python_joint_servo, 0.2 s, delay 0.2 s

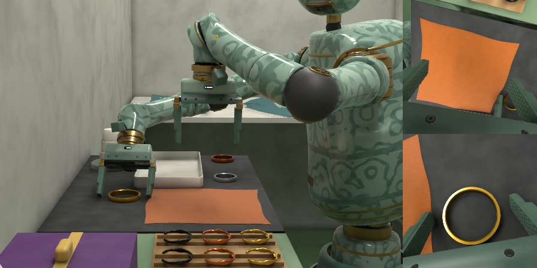R joints 86 -4 -80 42 -95 63 -68, 632 130 817, 6 67 -74, 100 -9 0, 106. L joints 97 61 -65 120 150 -138 21, 444 281 978, 0 0 -100, 100 -2 0, 110. Torso joints 223. Base. Camera 501 1477 1207, -4 -98 -18, -100 4 1
right.servo_j([1.494, -0.063, -1.399, 0.738, -1.660, 1.095, -1.191])
right.gripper.move(0.106)
left.servo_j([1.694, 1.058, -1.140, 2.090, 2.609, -2.417, 0.372])
left.gripper.move(0.110)
torso.move(0.223)
base.move(0.000, 0.000, 0.000)

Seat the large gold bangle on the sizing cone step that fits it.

right.servo_j([1.492, -0.066, -1.398, 0.732, -1.658, 1.096, -1.195])
right.gripper.move(0.072)
